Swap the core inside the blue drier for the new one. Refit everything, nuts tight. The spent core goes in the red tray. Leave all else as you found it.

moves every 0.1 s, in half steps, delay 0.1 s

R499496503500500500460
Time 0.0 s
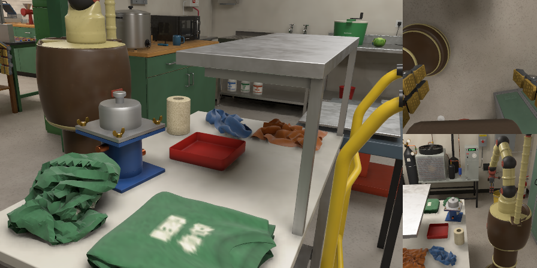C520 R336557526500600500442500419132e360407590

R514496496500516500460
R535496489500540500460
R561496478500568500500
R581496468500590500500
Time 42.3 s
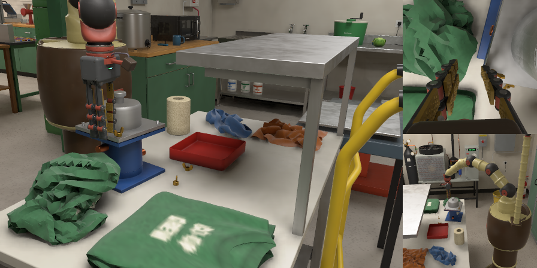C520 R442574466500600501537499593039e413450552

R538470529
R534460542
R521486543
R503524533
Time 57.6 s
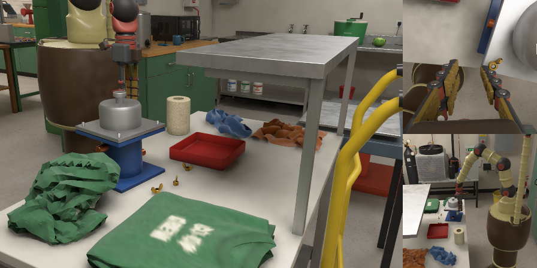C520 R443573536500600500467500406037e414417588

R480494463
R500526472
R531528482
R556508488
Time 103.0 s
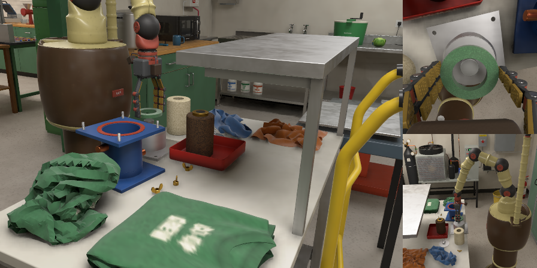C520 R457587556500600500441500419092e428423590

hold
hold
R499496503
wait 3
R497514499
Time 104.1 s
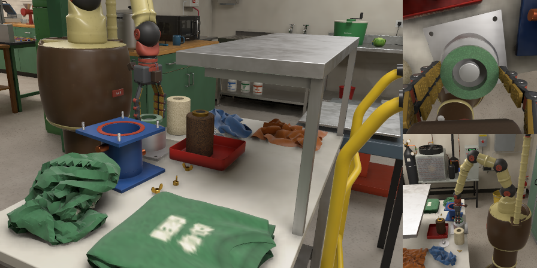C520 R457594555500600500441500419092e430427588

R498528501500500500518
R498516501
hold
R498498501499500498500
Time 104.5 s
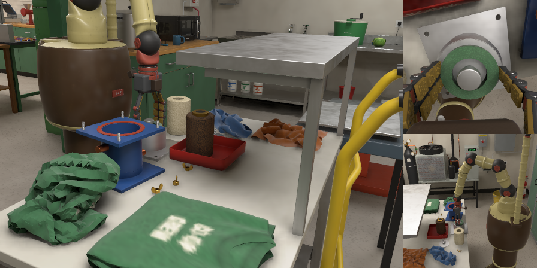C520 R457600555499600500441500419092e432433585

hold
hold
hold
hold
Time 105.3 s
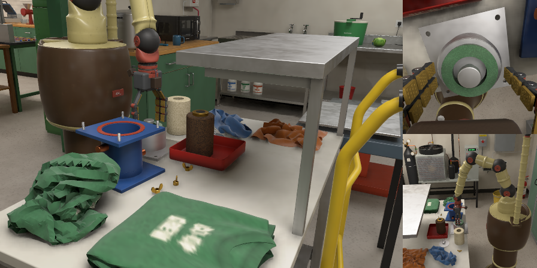C520 R458596555500600500441500419110e432431586

R525396495
R560404483
R593422473
R618450468
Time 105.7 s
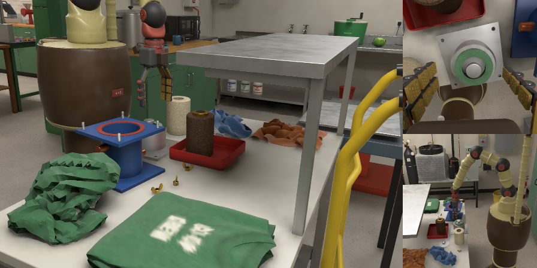C520 R463578554501600499441500419106e427419594

R626470465
R621486468
R611494472
R585498478
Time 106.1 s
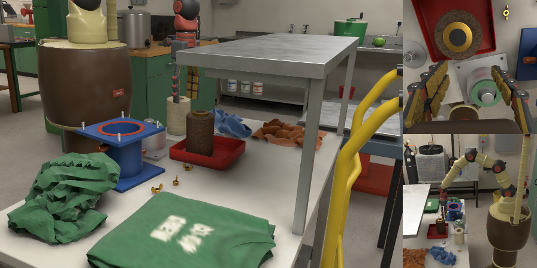C520 R489571547499600500441500419072e438423594

R558500484
R526498494
R506498499
hold
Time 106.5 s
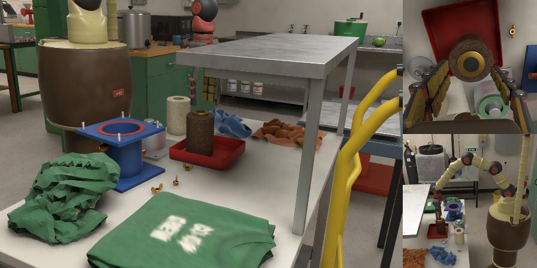C520 R503572544499600500441500419070e445428592

hold
hold
hold
hold
R497498499
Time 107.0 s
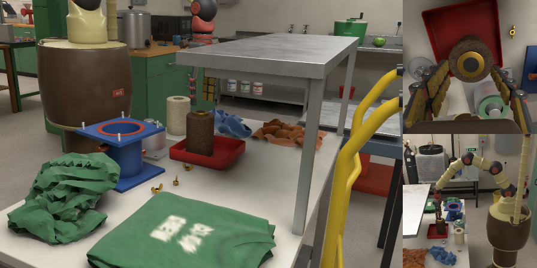C520 R503572544500600500441500419070e445428592

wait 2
R498496501
hold
R497506499
R496524498
R496536498
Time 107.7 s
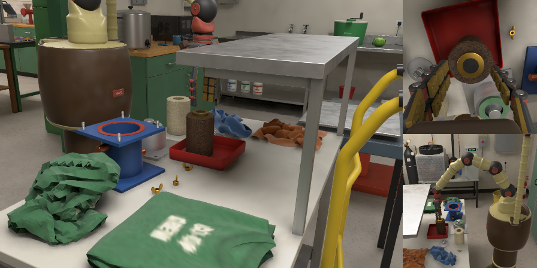C520 R503573543500600500441500419070e445429592

R497536499
R497524499500500500460
R497510502500500500460
R498498501499500498460
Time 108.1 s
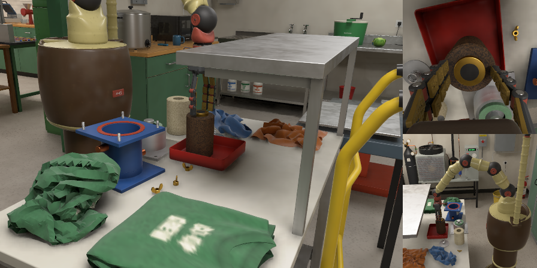C520 R502580543500600501441500419070e447434590

hold
hold
R497498499500500500460
R497498499500500500460
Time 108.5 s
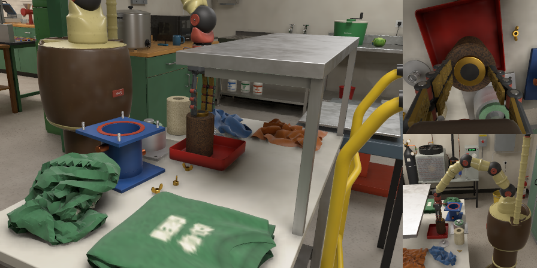C520 R502580543500600500441500419057e447434590

R498498501500500500460
R498498501500500500490
R498498501500500500490
R498498501500500500490
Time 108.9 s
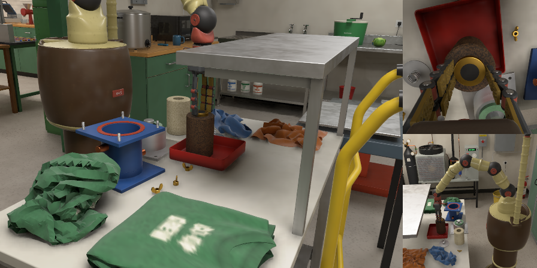C520 R502580543500600500441500419052e447434590

hold
R498482501
R498456501
R497426499
R496408500
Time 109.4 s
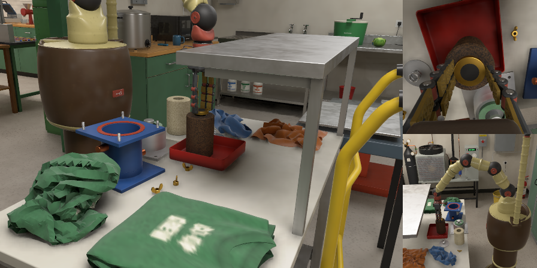C520 R503577543500600500441500419051e446431591

R497402502
R498402501
R498408504
R496412509
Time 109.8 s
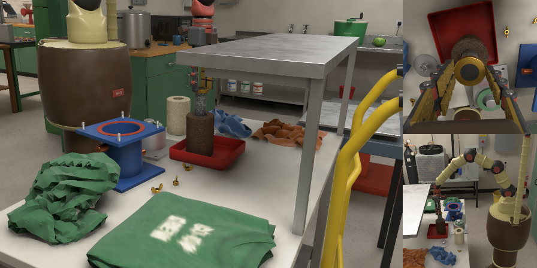C520 R502558543500600500441500419051e440421596

R486424531
R475440564
R463464594
R458482610
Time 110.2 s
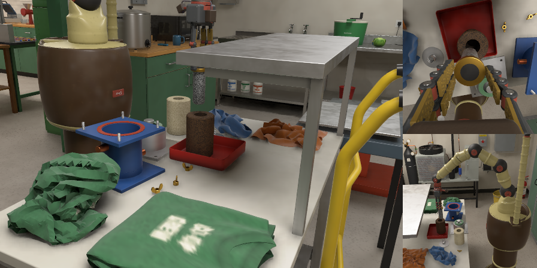C520 R501544547500600500441500419051e433411604

R455498617
R457508616
R457516609
R459518601
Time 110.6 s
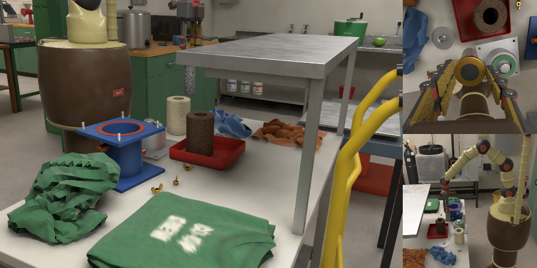C520 R491542573500600499441500419051e425403617

R465516586
R474510562
R482506536
R492502514
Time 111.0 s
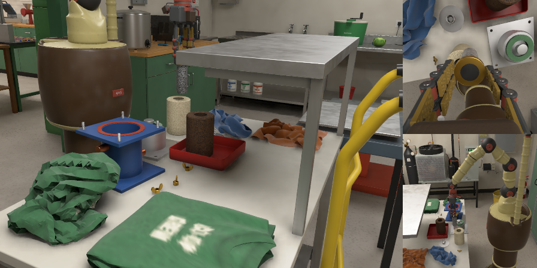C520 R484546591500600499441500419051e421400625

hold
hold
hold
hold
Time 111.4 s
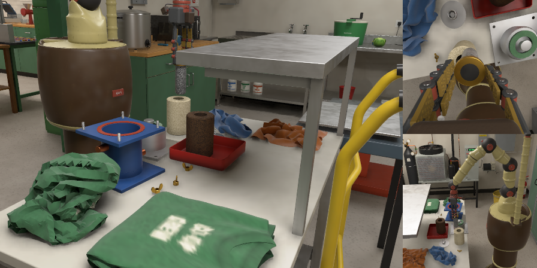C520 R483547593500600500441500419051e421400625

hold
R496494500
hold
hold
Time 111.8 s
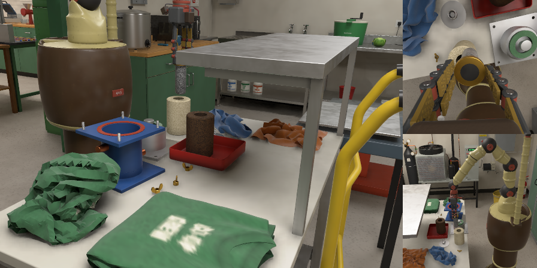C520 R483547593500600500441500419051e420400626

hold
R492500521
R487504540
R484510544
